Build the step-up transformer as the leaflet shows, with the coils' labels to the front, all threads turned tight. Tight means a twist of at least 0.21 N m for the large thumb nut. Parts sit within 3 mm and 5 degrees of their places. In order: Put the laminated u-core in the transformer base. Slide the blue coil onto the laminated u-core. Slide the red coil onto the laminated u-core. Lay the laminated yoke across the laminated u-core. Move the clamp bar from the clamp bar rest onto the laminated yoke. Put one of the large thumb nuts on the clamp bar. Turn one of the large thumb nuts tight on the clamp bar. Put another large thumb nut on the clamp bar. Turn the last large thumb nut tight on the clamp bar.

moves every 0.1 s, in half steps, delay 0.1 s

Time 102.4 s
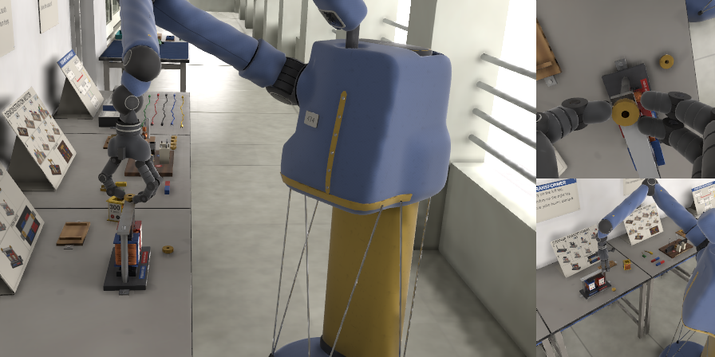C520 R418658646500600500600500502028t500474658i515525660m485524660e407534749

R503500499500400500500
R504500500500400500500e520472491
R503500499500400500500
R503500499500398500500
R503500499500398500500e522470490
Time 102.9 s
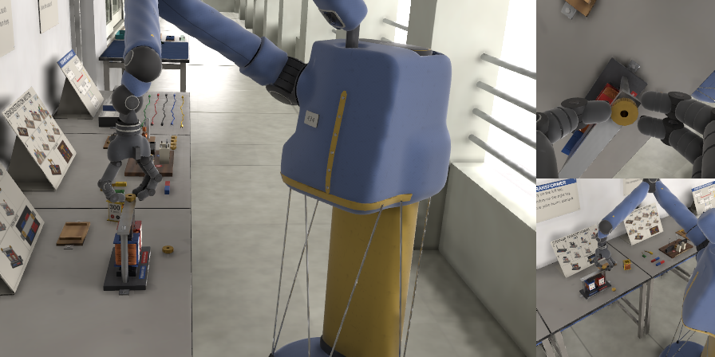C520 R418659646500600500565500576029t500473659i515525660m485524660e412527747

R504500500500400500500
R504498500500398500500
R504500500500398500500e527472491
R502500501500400500500
R503500499500398500500
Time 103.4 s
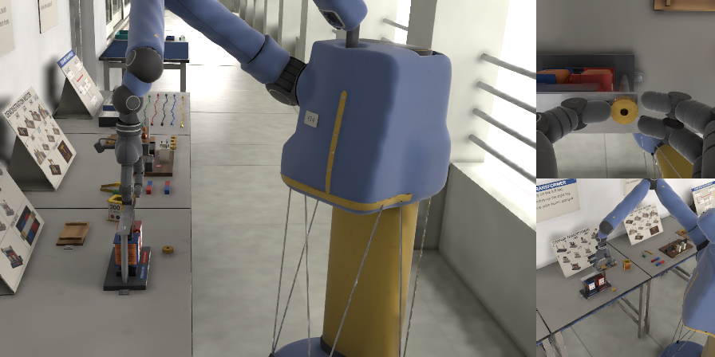C520 R418658646500600501467499595029t500473659i515525660m485524660e420519744

R504500500500398500500e527470486
R504500500498400499500
R502500501498398499500e532472487
R502502501500398500500
R503500499500398500500t500501500i500492500m500492500
